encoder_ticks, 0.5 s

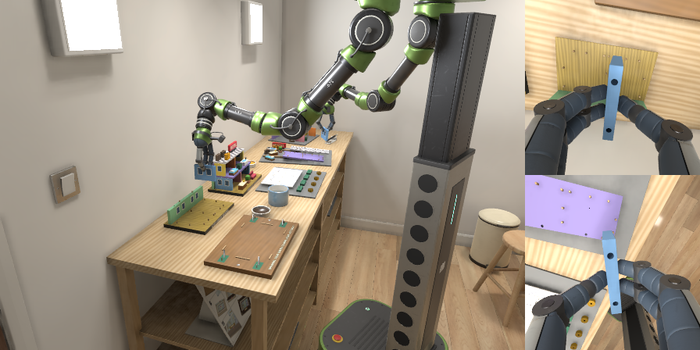R joints 24 33 66 39 -89 105, 653 -399 1045, 0 0 -100, -60 -80 1, 6, tips 0 -12 144, 12 12 146, -12 12 146. L joints 22 31 72 -41 -104 -95, 577 499 1068, 0 -1 -100, -46 89 0, 6, tips 0 11 144, 12 -12 146, -12 -12 146. Torso joints 808. Base. Camera -506 1295 1537, 65 -67 -35, -72 -70 0
2321,2420,2798,2488,1041,3245,6,0,-12,144,12,12,146,-12,12,146,2301,2406,2867,1582,867,971,6,0,11,144,12,-12,146,-12,-12,146,808,0,0,2048

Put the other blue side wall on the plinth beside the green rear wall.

2322,2422,2795,2488,1041,3244,0,0,7,136,12,-6,138,-12,-6,138,2300,2406,2867,1581,867,972,0,0,-6,136,12,8,136,-12,7,137,808,-24,93,2008
